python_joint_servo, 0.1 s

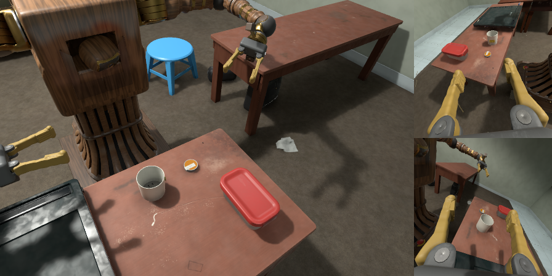R joints 129 44 15 97 40 -75 35, 437 -191 225, -7 100 -7, 98 8 17, 100. L joints 113 101 67 110 -33 -56 113, 393 368 209, 42 -82 -40, -87 -49 10, 79. Torso joints 19. Camera 930 -143 660, -56 41 -72, 56 83 5
right.servo_j([2.246, 0.773, 0.257, 1.694, 0.700, -1.303, 0.606])
right.gripper.move(0.100)
left.servo_j([1.967, 1.757, 1.174, 1.914, -0.569, -0.986, 1.968])
left.gripper.move(0.079)
torso.move(0.019)

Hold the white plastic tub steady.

left.servo_j([1.945, 1.665, 1.185, 1.956, -0.755, -0.979, 2.061])
left.gripper.move(0.074)
